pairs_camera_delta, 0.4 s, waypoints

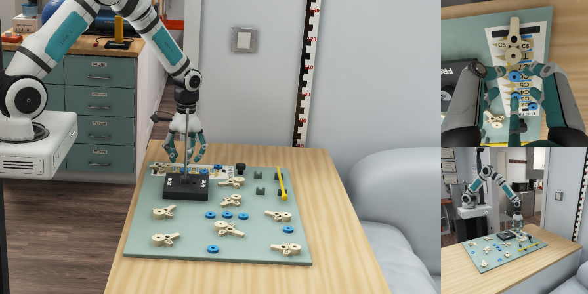R -114 30 2015, -6 94 35, 86 -13 49, 59, tips 0 -37 147, 36 -12 147, 22 31 146, -22 30 147, -36 -11 147. Base. Camera 802, 6 -94 -35

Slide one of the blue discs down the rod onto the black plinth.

position x=+0 y=+26 z=+8 grip=-11 thumb thumb_x=+0 thumb_y=+6 thumb_z=+0 index index_x=-6 index_y=+2 index_z=+0 middle middle_x=-3 middle_y=-4 middle_z=+0 ring ring_x=+5 ring_y=-6 ring_z=+0 little little_x=+6 little_y=+1 little_z=+0
